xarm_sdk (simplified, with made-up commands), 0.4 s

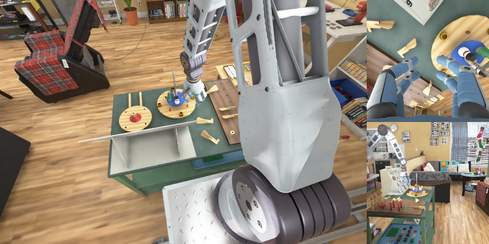R 733 2 142, 8 -10 -99, 72 70 -1, 36, tips 18 -26 147, 18 26 147, -18 26 147, -18 -26 147. Base. Camera 230 174 703, 55 -13 -82, -22 -98 0
arm.set_servo_cartesian([732.8, 2.3, 141.9, -179.2, 7.2, 134.2])
arm.set_gripper_position(244)
arm.move_thumb(18.4, -26.3, 146.5)
arm.move_index(18.4, 25.9, 146.8)
arm.move_middle(-18.4, 25.9, 146.6)
arm.move_ring(-18.4, -25.8, 146.6)
base.move(0.0, 0.0, 0.0)

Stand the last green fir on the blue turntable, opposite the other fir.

arm.set_servo_cartesian([748.7, -112.5, 142.0, -179.1, 7.3, 114.0])
arm.set_gripper_position(245)
arm.move_thumb(18.4, -26.4, 146.5)
arm.move_index(18.4, 26.4, 146.7)
arm.move_middle(-18.4, 26.4, 146.6)
arm.move_ring(-18.4, -26.3, 146.5)
base.move(0.0, -0.1, 0.0)
